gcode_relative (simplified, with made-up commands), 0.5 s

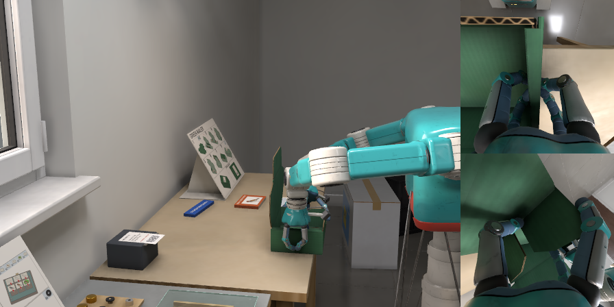R 446 -99 790, -1 71 -70, 1 70 71, 63, tips 0 -37 123, 75 0 120, 0 40 123, -93 0 111. L 454 125 770, 1 1 -100, -73 69 0, 11, tips 0 8 119, 16 0 118, 0 -16 118, -10 0 118. Base. Camera 280 1746 1410, 22 -95 -21, -98 -22 -1

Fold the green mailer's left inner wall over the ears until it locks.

T1 G91 G1 X0.0 Y0.0 Z0.0 A0.0 B0.0 C0.0 S67.7
T2 G91 G1 X0.4 Y-0.1 Z6.4 A0.0 B0.0 C0.0 S0.0
T2 M100 (thumb) 0.0 13.8 11.8
T2 M100 (index) 20.6 0.0 17.7
T2 M100 (middle) 0.0 -20.6 16.9
T2 M100 (ring) -18.1 0.0 19.7
